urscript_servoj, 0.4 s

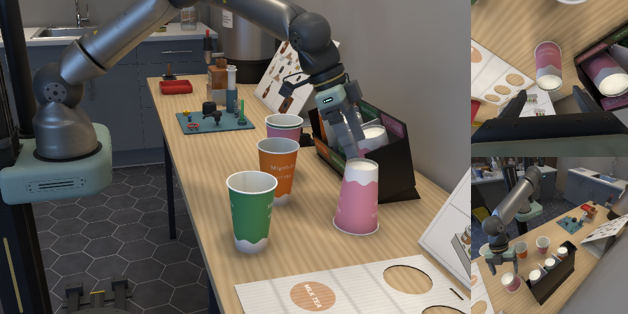R joints 3 50 -58 79 58 51 -35, 608 -409 176, 37 -26 -89, 58 81 0, 89. Torso joints 520. Camera 180 -1163 502, 23 89 -39, 97 -25 0
servoj([0.0496, 0.8750, -1.0109, 1.3809, 1.0140, 0.8849, -0.6044])
rq_move(49)
set_torso([0.520])

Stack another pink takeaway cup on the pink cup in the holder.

servoj([0.0742, 0.9123, -0.9677, 1.3799, 1.0417, 0.8395, -0.6236])
rq_move(61)
